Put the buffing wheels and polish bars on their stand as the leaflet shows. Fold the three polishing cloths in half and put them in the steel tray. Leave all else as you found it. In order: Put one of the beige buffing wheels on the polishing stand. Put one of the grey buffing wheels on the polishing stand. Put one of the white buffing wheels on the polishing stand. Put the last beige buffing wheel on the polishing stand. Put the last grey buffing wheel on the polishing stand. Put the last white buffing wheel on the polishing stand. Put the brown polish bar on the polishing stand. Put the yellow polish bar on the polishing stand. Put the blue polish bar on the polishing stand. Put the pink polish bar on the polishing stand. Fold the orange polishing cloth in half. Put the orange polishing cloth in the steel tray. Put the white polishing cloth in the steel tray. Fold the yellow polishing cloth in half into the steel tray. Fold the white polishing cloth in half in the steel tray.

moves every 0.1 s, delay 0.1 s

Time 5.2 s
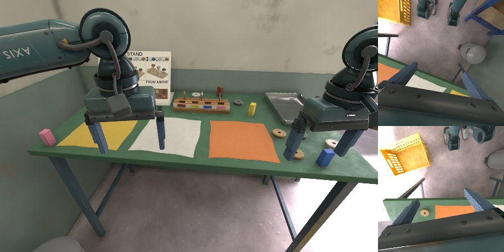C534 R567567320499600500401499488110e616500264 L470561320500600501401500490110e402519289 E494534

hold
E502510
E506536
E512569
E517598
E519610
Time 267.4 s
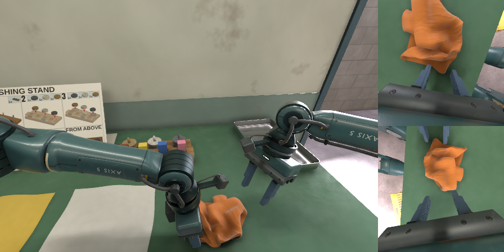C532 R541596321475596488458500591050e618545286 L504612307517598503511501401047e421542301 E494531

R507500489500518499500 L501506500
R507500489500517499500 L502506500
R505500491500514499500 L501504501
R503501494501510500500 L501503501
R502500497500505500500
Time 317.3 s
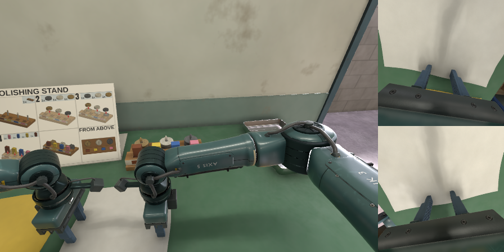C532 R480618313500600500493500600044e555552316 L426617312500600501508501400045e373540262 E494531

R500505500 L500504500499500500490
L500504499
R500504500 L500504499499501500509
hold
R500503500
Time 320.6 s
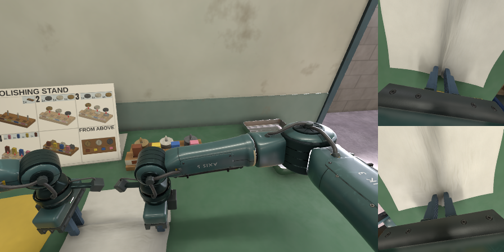C532 R480618313499600500493500600015e555552316 L426617312500600501507501400015e373540263 E494531

R501504502500500499492 L499504498499500500492
R501504502500500499492 L499505498499500500492
R501504501500501500495 L499505498
R501503501501501500495 L499504499499500500495
R501504501500500499495
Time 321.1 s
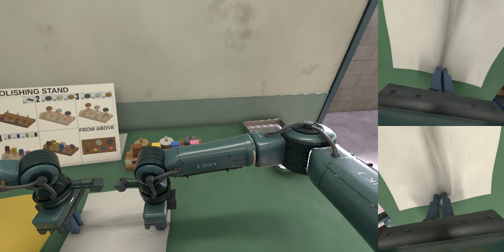C532 R480618313499600500493500600003e555552316 L426617312500600501507501400003e373540262 E494531

R502504500500500499500 L499505499
hold
L499504499
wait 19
L499505499
hold
L499504499
R502505500
hold
R502504500
hold
hold
hold
hold
hold
hold
hold
hold
hold
hold
hold
hold
hold
hold
L499505499
hold
L499504499
hold
R502505500
hold
R502504500
hold
hold
R502501500 L499501499
R501497500 L499497499499501501500
R501491500500501499500 L499491499
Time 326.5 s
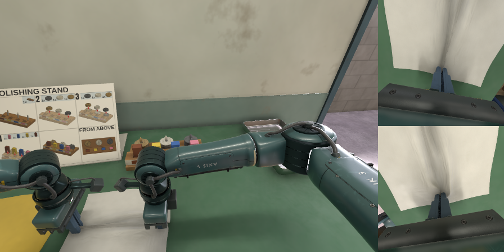C532 R480617313499600500493500600003e555552316 L427616312501600500507500400003e373540262 E494531

R501485500500502499500 L499485500499501500500
R501482500 L500482500499501500500
R501481501500501499500 L499481500500502501500
R501481500500501499500 L499481500
R501480500499502499500 L499480500500501500500
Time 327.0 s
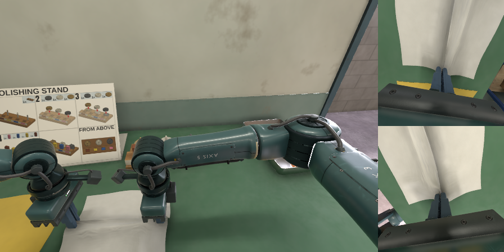C532 R480609313500600500495500600003e555547316 L426608311500600500504500400003e373537261 E494531

R501479500 L500479500499502500500
R501478501500501500500 L500478500500502501500
R501476500500501501500 L500476501500501502500
R502475500500501502500 L501474501500500502500
R502474500500500502500 L501474501499500502500
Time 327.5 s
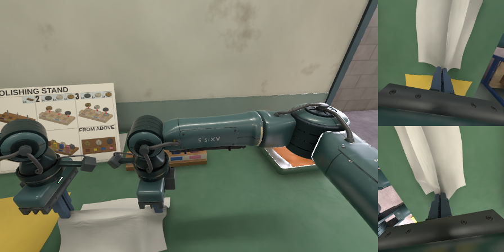C532 R480597313499600499497501600003e556541316 L427596311499600499502500400003e373533260 E494531

R503475500500500502500 L502475501500500503500e504486503
R503476500500500502500 L502477500500500503500
R504477500500500502500 L503478500500500503500
R505479501500501502500 L504480503500501503500
R507481500500502502500 L507482505500502504500
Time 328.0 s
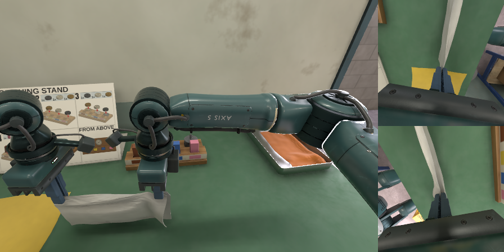C532 R482584313495600500498500600003e560535316 L428584312494600499503500400003e375527262 E494531

R510482500500503502500 L510483506500504505500
R511483500500504503500 L511485507500504505500
R510487500500504502500 L510488507500504504500
R508492500500503501500 L508491506500503503500
R504496500 L504496503
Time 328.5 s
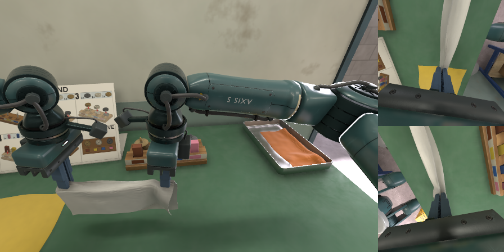C532 R487576313491600500503500600003e566532315 L433576315486599500496499400003e381522269 E494531

R502498500 L502499501
hold
hold
hold
hold
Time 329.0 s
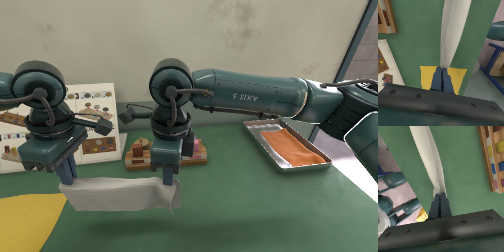C532 R487575313491600500504500600003e567532315 L434575315486599500496499400003e382522270 E494531

hold
hold
hold
hold
hold
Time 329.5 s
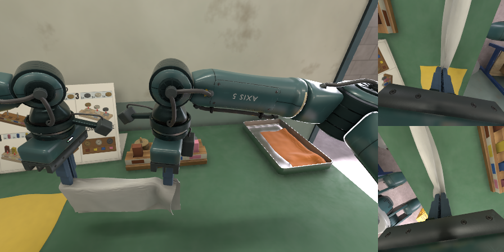C532 R487575313491600500504500600003e567532315 L434575315486599500496499400003e382522270 E494531

hold
hold
hold
B500500499
B501498493
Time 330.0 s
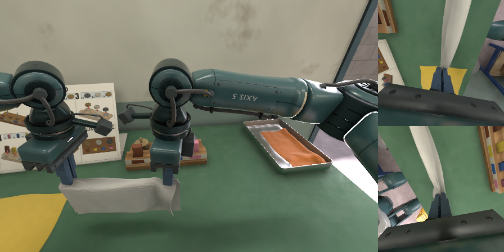C532 R487575313491600500504500600003e567532315 L434575315486599500496499400003e382522270 E494531

B504496481
B506493467
B509490453
L500500500 B510488442
B512486434
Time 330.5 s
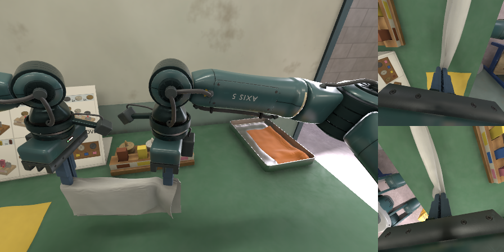C532 R487575313491600500504500600003e570532314 L434575315486599500496500400003e384522273 E494531

B512485428
B513484425
B513484424
B513484425
B512485430
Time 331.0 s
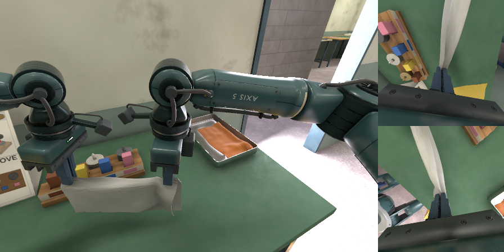C532 R487575313491600500504500600003e570532313 L434575315486599500496499400003e384522274 E494531

B511487437
B509489447
R499500500500500500500 B507491458
B505494471
B503497485
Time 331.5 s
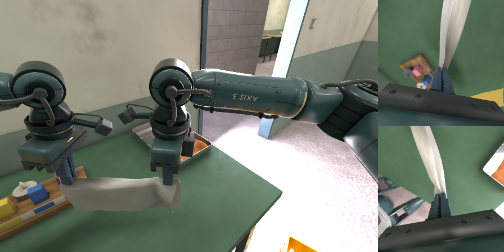C532 R487575313490600500504500600003e568532314 L434575315486599500496499400003e382522271 E494531

hold
R500500499
hold
hold
R500500500
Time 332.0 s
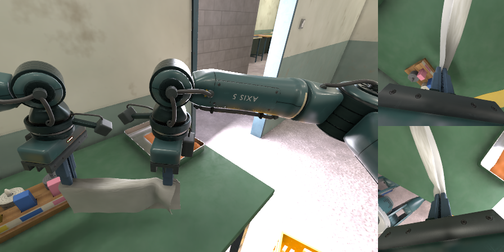C532 R487575313490600500504500600003e567532315 L434575315486599500496500400003e382522270 E494531

hold
hold
hold
hold
hold
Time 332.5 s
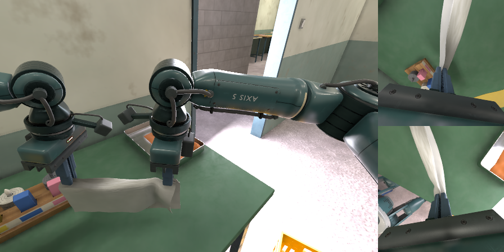C532 R487575313490600500504500600003e567532315 L434575315486599500496499400003e382522270 E494531

hold
hold
hold
hold
hold
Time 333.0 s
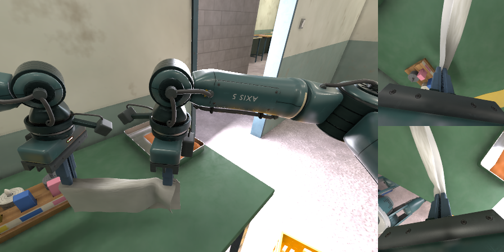C532 R487575313490600500504500600003e567532315 L434575315486599500496499400003e382522270 E494531

hold
hold
hold
hold
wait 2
R500500504500502500500 L500500508501502501500
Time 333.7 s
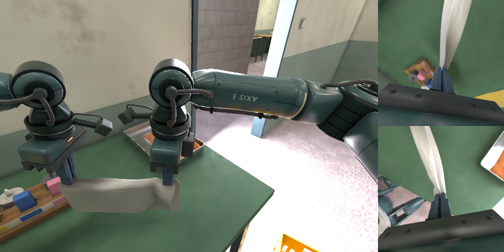C532 R487575313490600500504500600003e567532315 L434575315486599500496499400003e382522270 E494531

R499500509500505501500 L499500518502505501500
R497500514500508501500 L498500530503508502500
R496499518500511501500 L498500537505510503500
R495499519501511501500 L498500539506511503500
R495499519501511502500 L498500539506511503500
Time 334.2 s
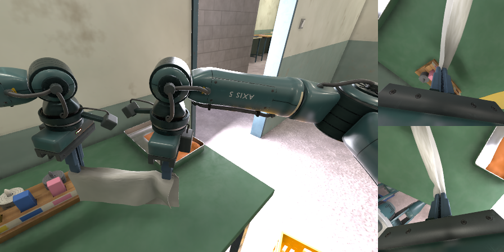C532 R486575320489599501517501599003e566532315 L433575329483598507484504401003e386522276 E494531

R494500519501511502500 L498500539506511502500
R493500519501511501500 L498500538506511502500e511499511
R491500518501510501500 L497500537506510502500
R490499518501510502500 L496500535506510501500
R490500518501510502500 L496500534506509501500
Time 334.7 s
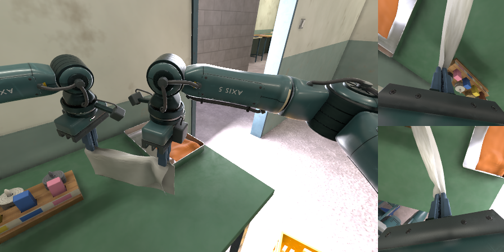C532 R482575330487599505535500593003e562532315 L432575349482596520465513407003e392523282 E494531

R489500517501510501500 L496500533506509501500
R488500517501509501500 L496500532506509501500
R486500517501509501500 L494501532506509500500
R484501517501510501500 L492501533506510500500
R481502517501511502500 L491502533506510499500
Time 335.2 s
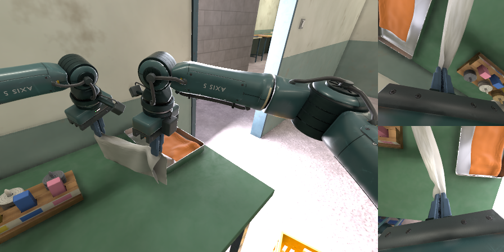C532 R475575339486599508551500586003e554532315 L430575366486594532450521416003e396526286 E494531

R480502517501511502500 L491503533506510499500
R479504518501510501500 L490504533506510499500
R480505517502509501500 L491505531506509499500
R481505517502509501500 L492506530506508499500
R485506516501508501500 L494506527505507498500
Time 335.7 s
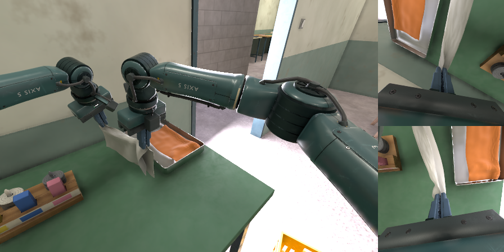C532 R464577348486598513566500575003e541532314 L425577383494590543437530429003e400531290 E494531

R488507515501507501500 L495507524505506498500
R493507514501505501500 L499507520506504498500
R498509513501503501500 L502509517506502498500
R506513514500501501500 L507513515506500498500
R512518516499500502500 L512518516506499497500
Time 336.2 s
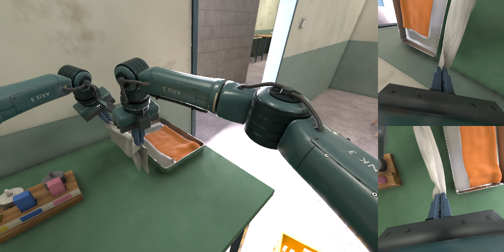C532 R460581355486598515573500568003e535535313 L424581394501586552433539437003e404537293 E494531

R518522518497500503500 L517522518506499497500
R520524518497500503500 L520524519507499497500
R521523518498500503500 L520524517507499497500
R519522516499500503500 L519522516507498498500
R519521515499500503500 L518519516507497498500
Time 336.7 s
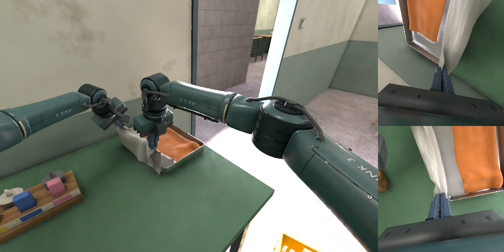C532 R469593365481597511573507568003e542543315 L433593403504579561437549441003e411545297 E494531

R520519516499499503500 L519517516507497498500
R521518516500499503500 L519514515507497498500
R521516516500499503500 L519510515508497498500
R520514516500499503500 L518508515508496499500
R519512516500499503500 L516505514508495499500
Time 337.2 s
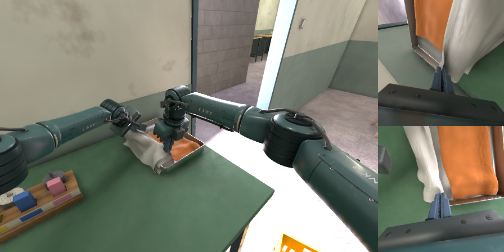C532 R480602373475596510572511569003e548549316 L443600411503570571442559444003e422551301 E494531

R518511514501498503500 L515504513508494499500
R517509514501498503500 L513503511509493499500
R515508513501498503500 L512502510508493499500
R514508512501498502500 L510502509507493500500
R513507510501498502500 L508503508507493500500
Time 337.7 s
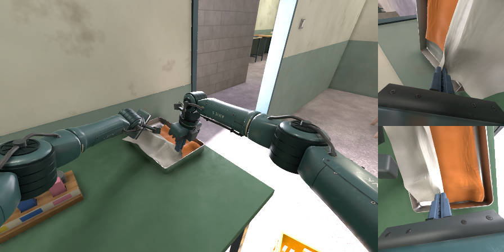C532 R488608381469595511569514571003e551552316 L451602417496560580449568447003e433554303 E494531

R512507509500498503500 L508503506507493500500
R511506508500498503500 L507503505506493501500
R510506507500498502500 L506503504505494502500
R508504505500498502500 L505503503504495501500
R504503503500499502500 L502502502503496501500
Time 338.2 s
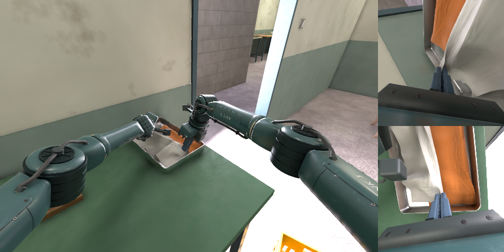C532 R494611385465593510565517574003e552554315 L455604420486551585454572449003e445559302 E494531

hold
R501501500
hold
hold
hold
R503500501500500500500 L501500500
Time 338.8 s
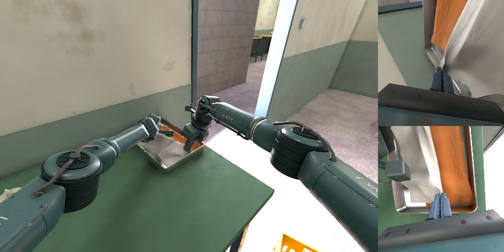C532 R495612386463592510564518574003e552555315 L455605420483550585455573449003e448560302 E494531

R506501503501500501500 L502500500
R510502505502500501500 L504500500500501500500
R512502505502500502500 L505500499
R511501505 L504500499500501500500
R508501504501500501500 L503500500500501500528
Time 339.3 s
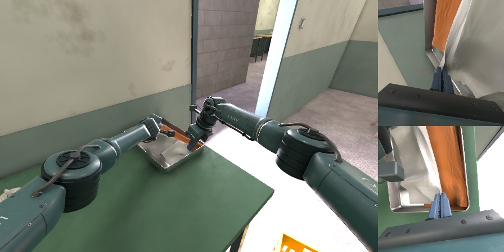C532 R499612388461591513564517575003e556556315 L458605420485550585454573449003e447559302 E494531

R504501502 L501500500
R502500500
hold
hold
hold
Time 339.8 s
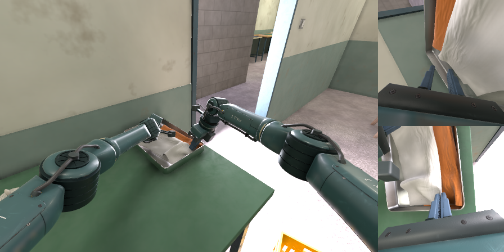C532 R501612389460591513564517575003e557556315 L458605420485550585454573449031e447559302 E494531

R500500500500500500522
hold
hold
hold
hold
hold
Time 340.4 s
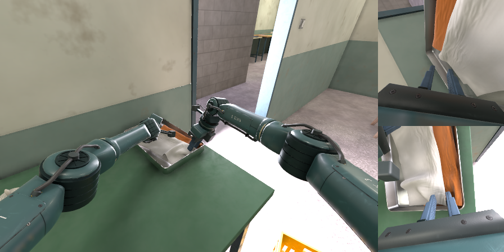C532 R501612389460591513564517575025e557556315 L458605420485550585454573449031e447559302 E494531

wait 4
R500492500 L500493494499501500500
R501484499500501500503 L499487488497501500503
R501474495 L494479479494501501500e454464501
R501468491500500500508 L495474471492502501506
R501467484500498498500 L491474464488501501500
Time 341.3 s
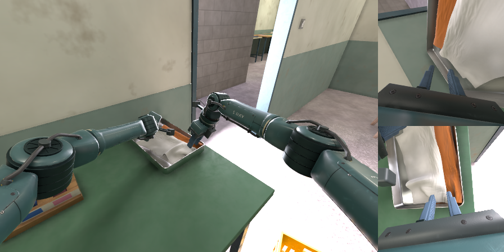C532 R501604387461591513565517574032e562552315 L457598413486554583453570446037e429546303 E494531

R497472474499494495505 L489479460485500500504
R496478466499492492500 L486482458483499500500
R494480462499491491506 L485484458482499500503
R494480460498491491500 L486484458481499500500
R493481461498491490500 L486484457481499499500
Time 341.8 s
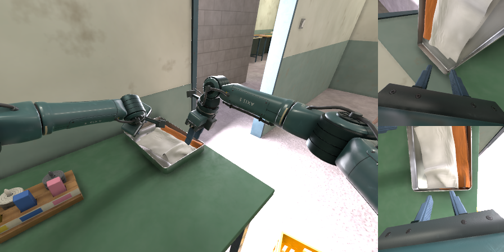C532 R499591372470595509557510582044e570544315 L451588392485574565453552429044e413532297 E494531

R491486461498491491500 L484487456483497498500
R488491461499490493500 L482492454484496497500
R485496460499490494500 L481498452485494496500
R483499460499491494500 L480501450486493494500
R482501459499491494500 L479504449486492493500
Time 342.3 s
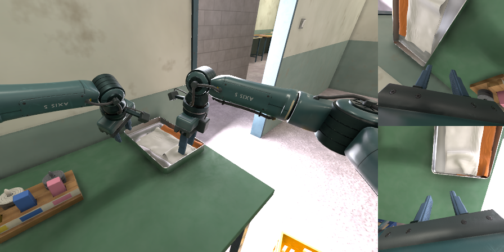C532 R494585351483598503543504590044e569539315 L442583368486590541460532414044e398526288 E494531

R482501460500490494500 L479503449486493494500e472497477
R482502460500490494500 L480503449486493494500e473498475
R482501460499491495500 L480503449486492493500e473502474
R482501460499491494500 L479504449486492493500e474505473
R482501460499490494500 L480503449486492494500e475504471
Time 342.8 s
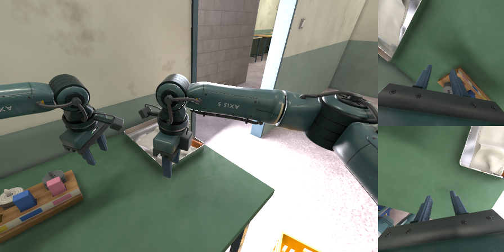C532 R485586329493600501528501596044e561537316 L431585342494598517475515404044e384526274 E494531

R485501465500491495500 L483503455488493495500e479504473
R489501474500494497500 L487502466491495496500
R493501484499497498500 L492501479494497497500
R497500493 L496500491
L499500498
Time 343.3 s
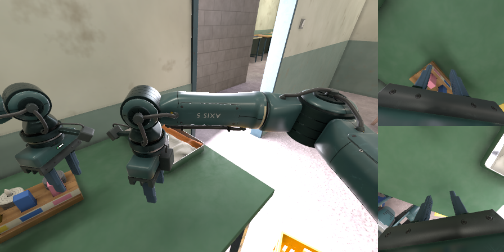C532 R479586315500600500516500599044e554536316 L424586324500600501484501401044e376528265 E494531

R500500500500500500500 L500500500499500500500
hold
hold
hold
B500500501
B499502506
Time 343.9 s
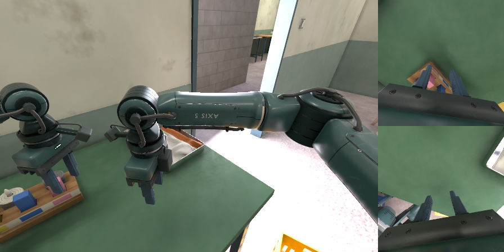C532 R479586315500600500516500599044e554536316 L424586324500600500484500401044e376528265 E494531

B498506515
B497509526
B496513536
B494516546
B492519555
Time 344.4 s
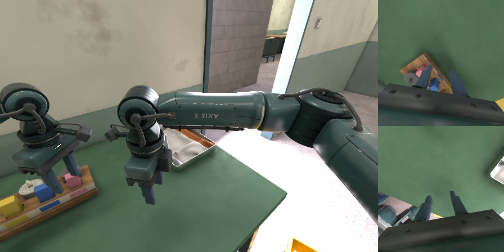C532 R478586315500600500516500599044e551536316 L424586324500600500484500401044e374528262 E494531

B491521562
B491524569
B490526575
B489527578
B489527580
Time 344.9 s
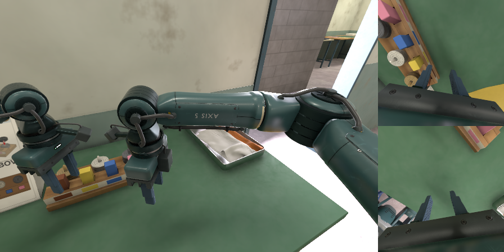C532 R479586315500600500516500599044e550536316 L424586324500600500484500401044e374528260 E494531

B489528583
B489528582
B488528580
B489527578
B490525574
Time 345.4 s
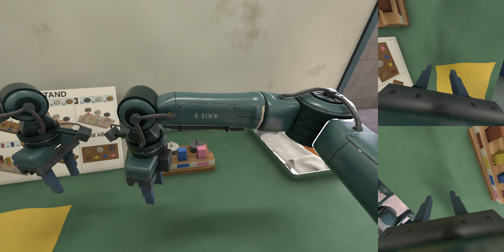C532 R479586315500600500516500599044e550536317 L424586324501600500484500401044e374528260 E494531

L501500500 B491523569
B491521562
B493519554
B494516545
B496512536
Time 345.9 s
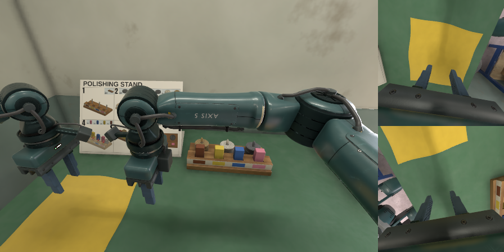C532 R479586315500600500516500599044e552536316 L424586324501600500484500401044e375528263 E494531

B497509526
B498505515
hold
hold
hold
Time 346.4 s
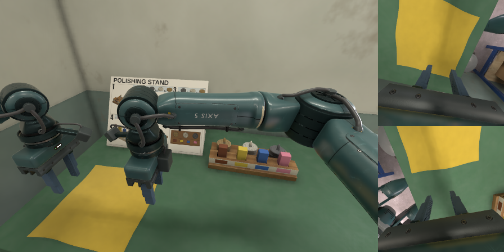C532 R479586315500600500516500599044e554536316 L424586324501600500484500401044e377528265 E494531

hold
hold
hold
R496504502 L497504503
R492509505500501500500 L493509506500501500500
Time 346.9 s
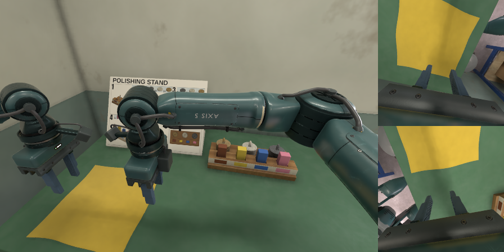C532 R478587315500600500516500599044e553536316 L423587324500600500484500401044e376529265 E494531

R487516507 L488516510
R484519509500501500500 L485519513500501500500
R482521510500501500500 L484521514500502500500
R482521511500502500500 L484521514
R482521510 L484521515500502500500
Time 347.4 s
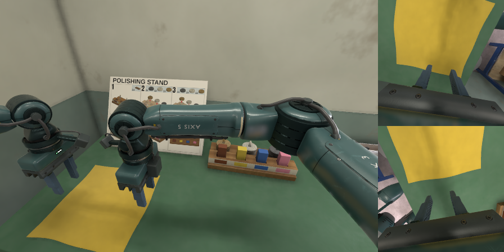C532 R470597320500600500519500598044e545541315 L416596331501600500482500402044e377533267 E494531

R483521510501501500500 L484520514
R484523509501501500500 L485522513501501501500
R487525507 L488524510500501501500
R492527505 L492527508
R495527503 L495527505
